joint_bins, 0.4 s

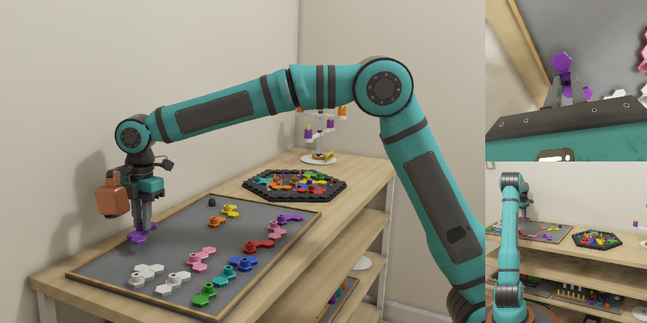R joints -4 23 84 0 73 -68, 875 52 62, 0 0 -100, -95 32 0, 18. Camera 433 1058 511, 18 -95 -26, -98 -19 0

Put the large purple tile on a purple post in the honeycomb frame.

128 127 126 128 131 128 0
